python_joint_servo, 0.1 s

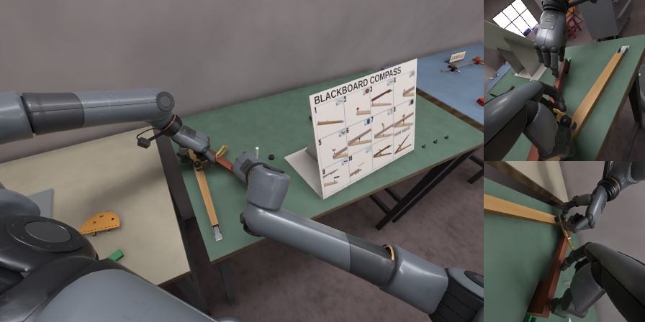R joints 49 17 -77 102 5 -63 23, 496 170 50, 53 -13 -84, 36 93 8, 35, tips 17 11 123, 27 82 126, 6 44 75, -13 40 67. L joints 29 92 -46 108 122 -49 -62, 479 347 37, 0 1 -100, -35 94 1, 16, tips 17 -24 107, 26 -69 109, 6 -44 75, -13 -40 67. Torso joints 619. Base. Head 25 49. Camera 118 32 571, 60 28 -75, 42 -91 0
right.servo_j([0.859, 0.305, -1.341, 1.781, 0.087, -1.107, 0.394])
right.gripper.move(0.035)
right.move_thumb(0.017, 0.011, 0.123)
right.move_index(0.027, 0.082, 0.126)
right.move_middle(0.006, 0.044, 0.075)
right.move_ring(-0.013, 0.040, 0.067)
left.servo_j([0.503, 1.610, -0.806, 1.883, 2.126, -0.848, -1.087])
left.gripper.move(0.016)
left.move_thumb(0.017, -0.024, 0.107)
left.move_index(0.026, -0.069, 0.109)
left.move_middle(0.006, -0.044, 0.075)
left.move_ring(-0.013, -0.040, 0.067)
torso.move(0.619)
base.move(0.000, 0.000, 0.000)
head.move(0.433, 0.850)

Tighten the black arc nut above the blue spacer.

right.servo_j([0.850, 0.302, -1.348, 1.756, 0.086, -1.092, 0.402])
right.move_thumb(0.024, 0.011, 0.123)
right.move_index(0.027, 0.083, 0.125)
right.move_ring(-0.013, 0.041, 0.067)
left.servo_j([0.464, 1.720, -0.870, 2.038, 1.923, -0.549, -0.618])
left.move_ring(-0.013, -0.040, 0.066)
torso.move(0.618)
